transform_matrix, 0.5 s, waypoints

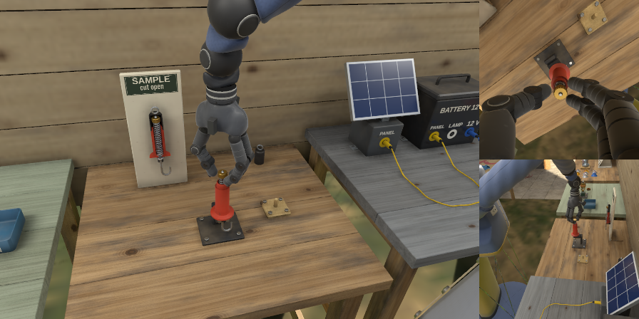R 647 58 211, 0 -1 -100, -76 -65 0, 24, tips 0 -24 176, 15 22 178, -15 22 178. Base. Camera 60 318 678, 74 -38 -56, -44 -90 3
matrix: 0.648 -0.761 0.000 0.647 -0.761 -0.648 -0.006 0.058 0.005 0.004 -1.000 0.211; gripper: 0.024; thumb: 0.000 -0.024 0.176; index: 0.015 0.022 0.178; middle: -0.015 0.022 0.178
base: 0.000 0.000 0.000

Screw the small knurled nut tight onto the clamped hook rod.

matrix: 0.991 0.132 0.002 0.644 0.132 -0.991 -0.004 0.059 0.002 0.004 -1.000 0.211; thumb: 0.000 -0.023 0.176; index: 0.015 0.023 0.178; middle: -0.015 0.023 0.178
